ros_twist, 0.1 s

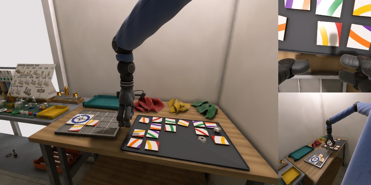R 662 -207 66, 0 0 -100, -92 -40 -1, 51, tips 0 -37 161, 15 36 162, -15 36 162. Base. Camera 225 -572 390, 79 54 -29, 56 -83 -1

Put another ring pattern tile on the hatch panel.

twist: {linear: {x: 0.037, y: -0.133, z: -0.089}, angular: {x: 0.00, y: 0.00, z: 0.00}}
gripper: {position: 0.051}
thumb: {thumb_x: 0.000, thumb_y: 0.000, thumb_z: 0.000}
index: {index_x: 0.000, index_y: 0.000, index_z: 0.000}
middle: {middle_x: 0.000, middle_y: 0.000, middle_z: 0.000}
cmd_vel: {linear: {x: 0.000, y: 0.000}, angular: {z: 0.00}}
